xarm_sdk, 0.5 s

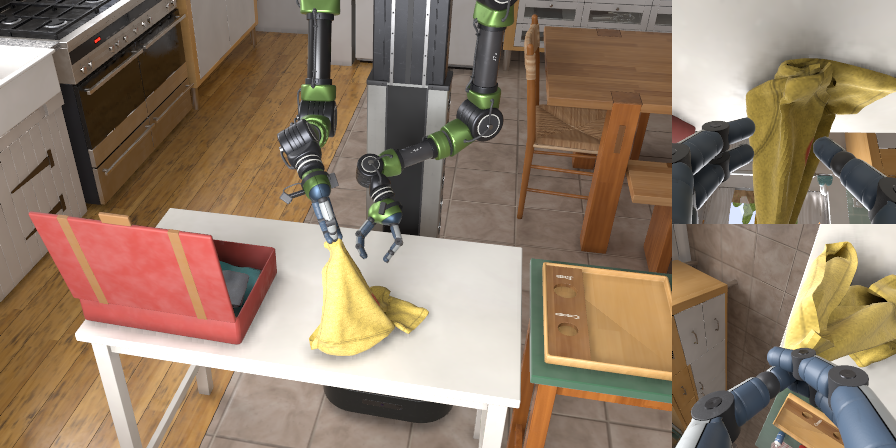R 674 -52 323, 33 39 -86, -82 -33 -47, 0, tips 0 3 142, 12 -4 144, -12 8 146. L 440 1 111, 74 -8 -67, 14 99 3, 46, tips 0 32 146, 12 -31 147, -12 -31 147. Base. Camera 1936 265 1232, -80 -20 -56, -23 97 -1
right.set_servo_cartesian([674.5, -51.7, 322.5, -151.5, 12.1, -61.4])
right.set_gripper_position(0)
right.move_thumb(0.0, 2.8, 142.3)
right.move_index(11.5, -3.5, 144.0)
right.move_middle(-11.5, 7.7, 146.0)
left.set_servo_cartesian([440.3, 1.0, 110.8, 177.3, 47.8, 169.8])
left.set_gripper_position(308)
left.move_thumb(0.0, 32.0, 145.7)
left.move_index(11.5, -30.7, 146.6)
left.move_middle(-11.5, -30.9, 146.8)
base.move(0.0, 0.0, 0.0)

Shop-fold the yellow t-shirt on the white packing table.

right.set_servo_cartesian([674.5, -51.3, 322.6, -151.5, 12.1, -61.4])
right.move_thumb(0.0, 26.1, 125.8)
right.move_index(11.5, -21.3, 132.9)
right.move_middle(-11.5, -14.1, 134.3)
left.set_servo_cartesian([486.6, -15.8, 83.4, 174.2, 41.9, 177.8])
left.set_gripper_position(309)
left.move_thumb(0.0, 32.3, 145.8)
left.move_index(11.5, -31.4, 146.9)
left.move_middle(-11.5, -31.1, 147.1)
base.move(-0.3, 0.0, 0.0)
